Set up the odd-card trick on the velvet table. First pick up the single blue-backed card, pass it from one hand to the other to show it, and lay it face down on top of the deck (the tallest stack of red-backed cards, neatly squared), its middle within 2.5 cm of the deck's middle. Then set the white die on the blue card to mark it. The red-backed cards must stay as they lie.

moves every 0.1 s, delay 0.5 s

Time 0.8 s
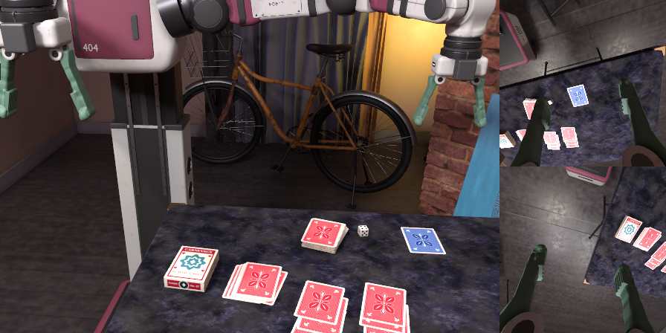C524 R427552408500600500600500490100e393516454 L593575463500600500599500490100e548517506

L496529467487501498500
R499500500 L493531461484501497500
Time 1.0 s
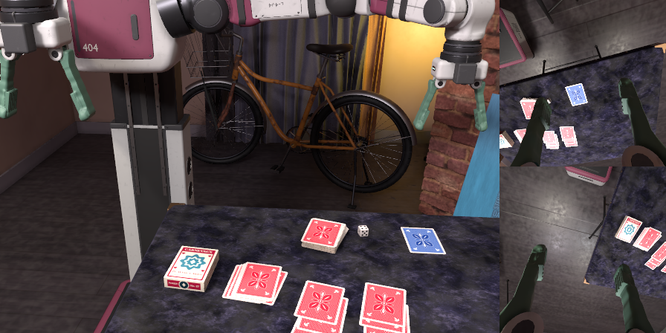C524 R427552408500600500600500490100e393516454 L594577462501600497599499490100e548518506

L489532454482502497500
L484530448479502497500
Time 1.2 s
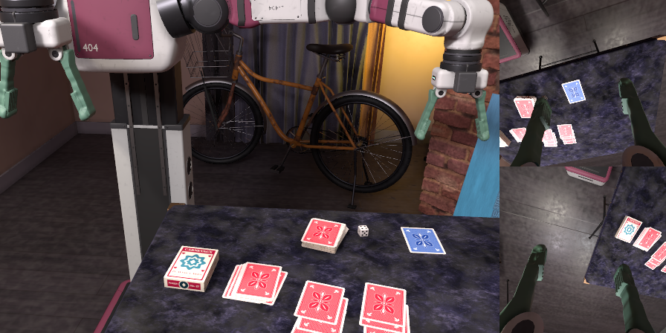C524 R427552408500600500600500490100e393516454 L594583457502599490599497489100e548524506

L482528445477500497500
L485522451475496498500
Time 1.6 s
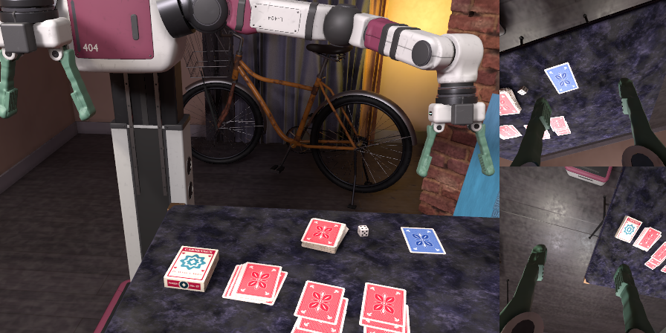C524 R427552408500600500600500490100e393516454 L592595443504596471599492489100e547533505

L512508492476485501500
L518504502476483502500
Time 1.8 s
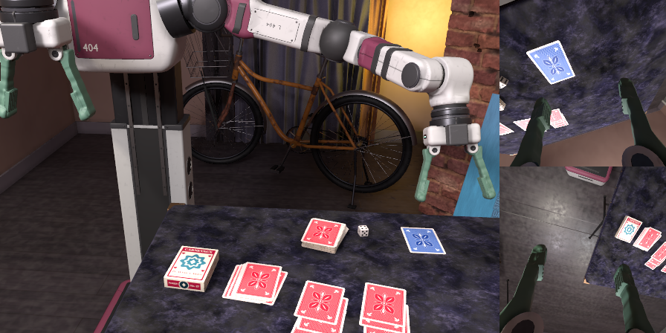C524 R427552408500600500600500490100e393516454 L587603428506588453599488490100e545545502

L521501510475483502500
L522498517475483501500
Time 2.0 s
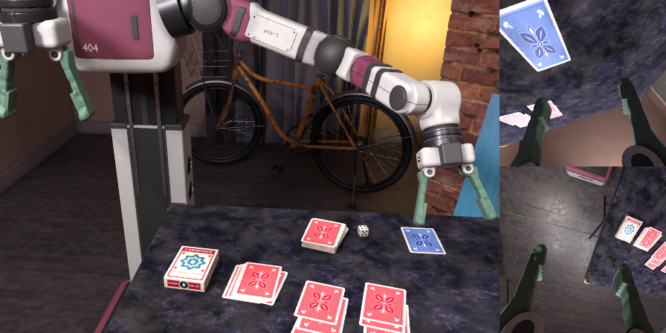C524 R426553407500600500600500490100e393516454 L585607419509578438599487497100e542551502

L522494524474484501500
L521489529473486499500
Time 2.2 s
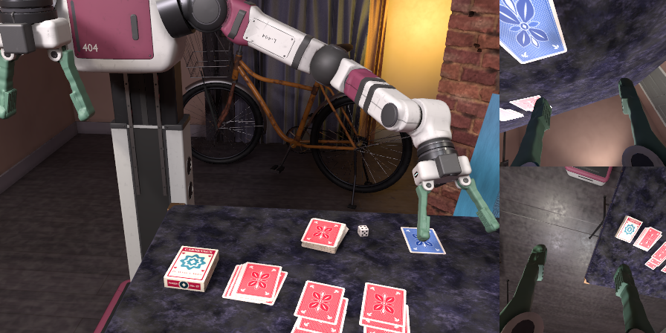C524 R426553407500600500600500490100e393516454 L586608417513569429599488507100e542554503

L520482534474488495500
L516471533478494485500
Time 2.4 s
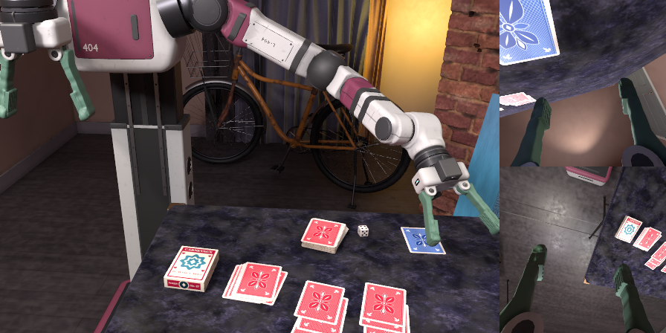C524 R427552408500600500600500490100e393516454 L591609418524552418597494525100e540559508

L507461521487503473500
L496460501498510465500
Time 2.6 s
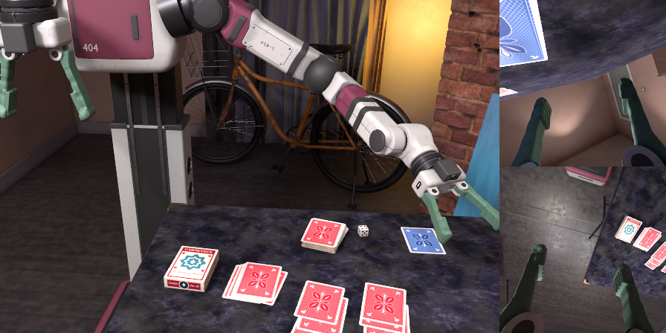C524 R427552408500600500600500490100e393516454 L595608422532541414594499534100e539561510

L488466487506513463500
L483474482511514464500
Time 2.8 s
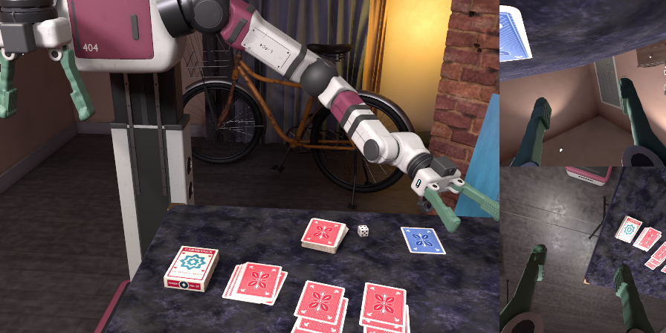C524 R427552408500600500600500490100e393516454 L600605428541523412590505543100e538563515

L480481482513514465500
L479488484512514467500
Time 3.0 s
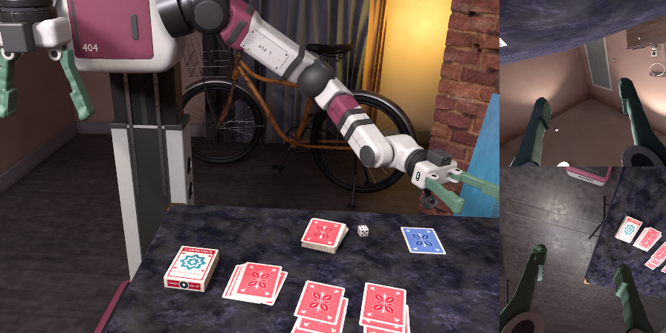C524 R427552408500600500600500490100e393516454 L603596435544501410590494543100e537565520

L480496487513514469500
L481502489513514472500
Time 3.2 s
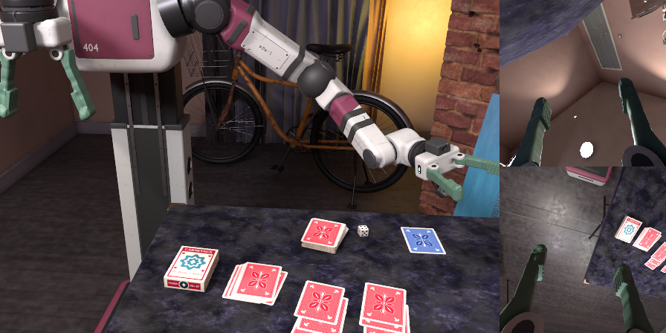C524 R427552408500600500600500490100e393516454 L600588433534495406588467534100e537565519

L482505491513514475500
L483510494514513477500
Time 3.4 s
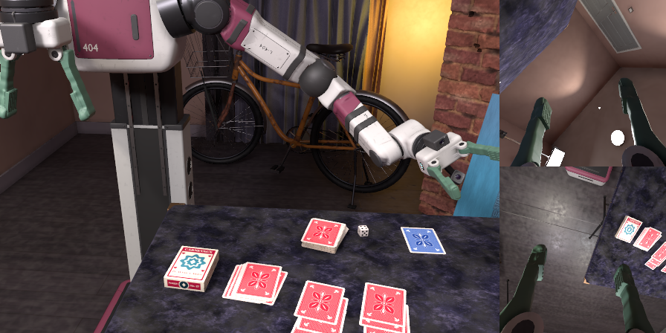C524 R426553408500600500600500490100e393516454 L596584428523497403579442520100e538563518

L485512497513512478500
L489514500512511481500
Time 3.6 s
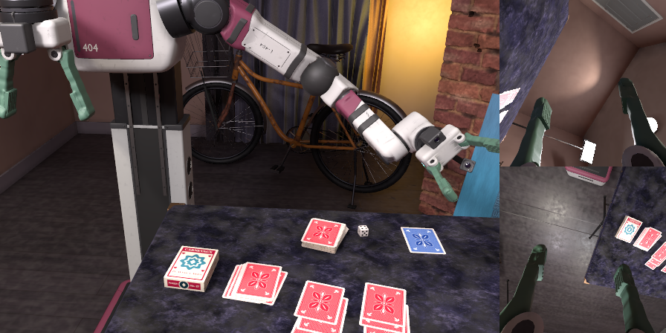C524 R426552408500600500600500490100e393516454 L593583426515500401568427510100e538563516

L491515502512510483500
L493514503511508485500
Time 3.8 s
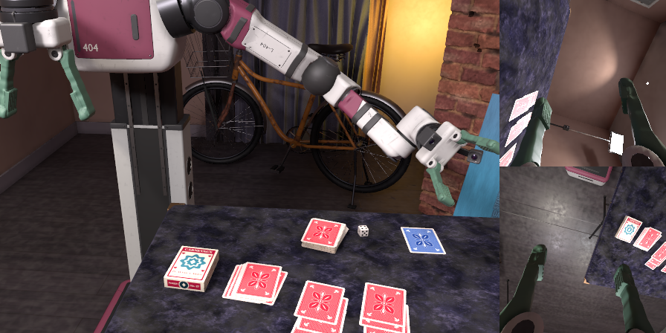C524 R427552408500600500600500490100e393516454 L588584423503511401548412492100e539562513

L495513504510507488500
L496512504509507490500
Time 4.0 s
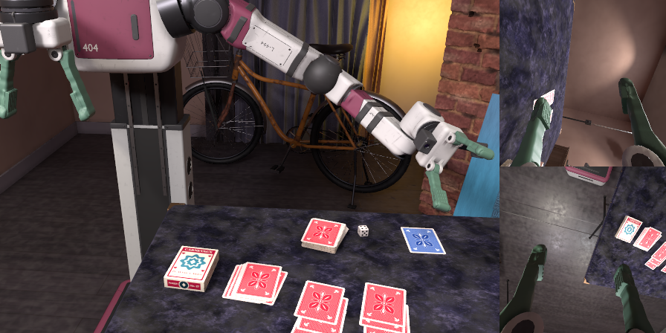C524 R427553408500600500600500490100e393516454 L585586422498519402535408482100e539561513

L497510504507506492500
L498508503506504494500
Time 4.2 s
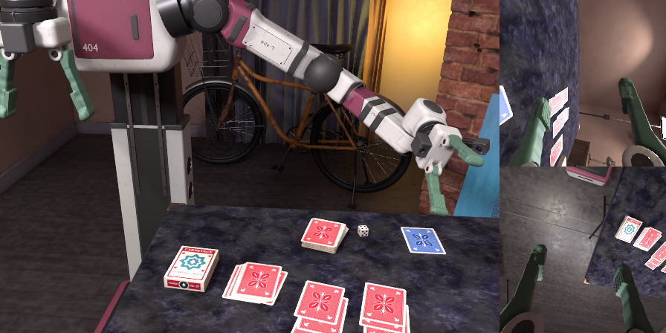C524 R427552408500600500600500490100e393516454 L583591423493530405516406469100e540560511

L499505503504503496500
L500503502502502497500
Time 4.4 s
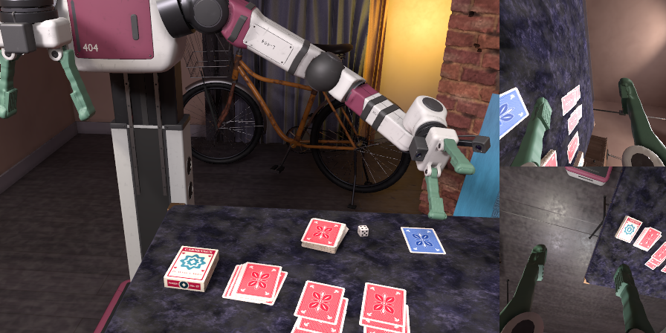C524 R427552408500600500600500490100e393516454 L582593423492536407508407463100e540559511

hold
L499500500501500500500
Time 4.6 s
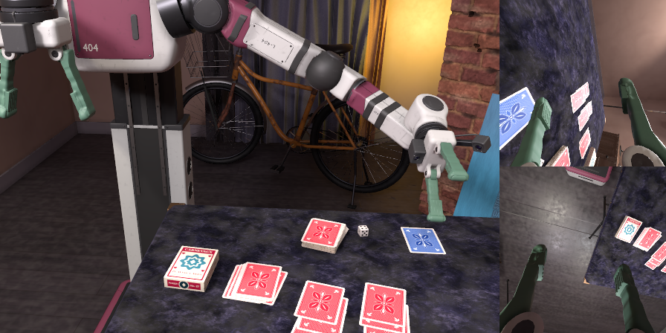C524 R427552408500600500600500490100e393516454 L581596424490544411497410456100e541558510

hold
hold
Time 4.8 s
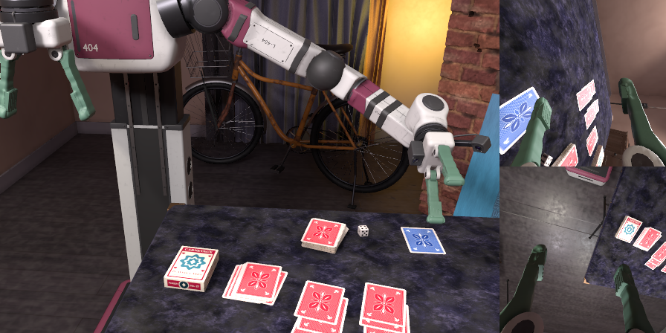C524 R427552408500600500600500490100e393516454 L581597425490547412494412454100e541558510

R501508504504506496460 L500507505502498500460
R503518508508513492460 L500515509504496501460
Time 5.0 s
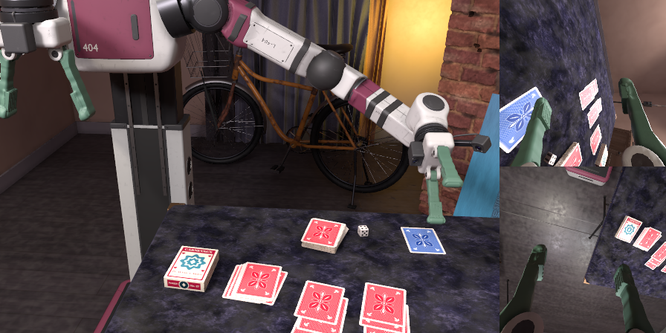C524 R427552408500600500600500490100e393516454 L581598425490548413492412453100e541558510

R504527511512519489460 L499517510505496501460
R505531514515524487500 L499514508504496501460
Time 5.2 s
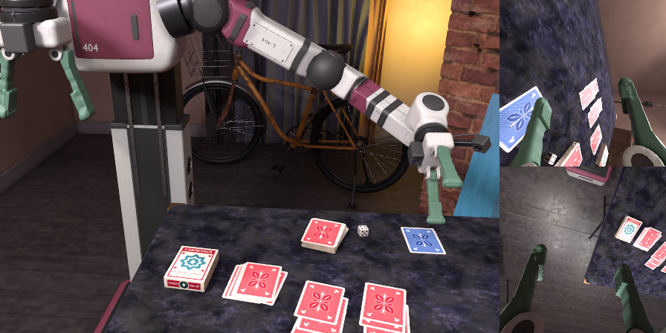C524 R427552408500600500600500490100e393516454 L581598425490548413492412452100e541558510

R505532515517526487460 L500508505502497500460
R505531516518526488460 L500502502501499500460
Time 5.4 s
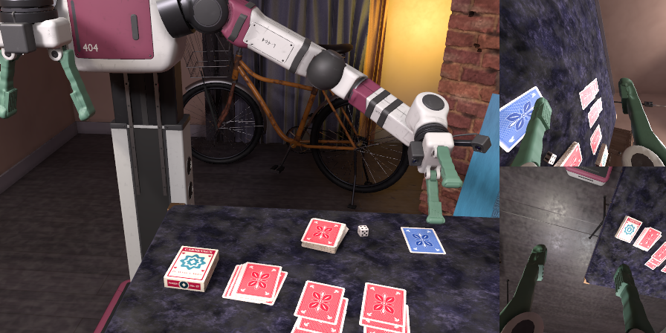C524 R427554408503600503599498487100e392517454 L581599426491549414493413451100e541558511

R505529516520525489460 L500500501500500500460
R505527516521525490460 L500500500500501500460
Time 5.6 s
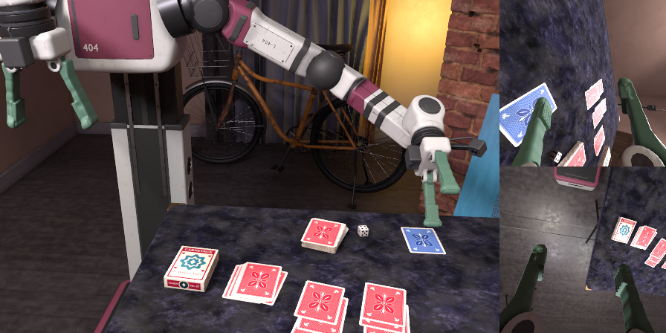C524 R428558410509599508597493477098e391519453 L581602427492552415495414449095e541558512

R505526516521525491466 L500500500500500500460
R504524515522524492500 L500500500500500500460
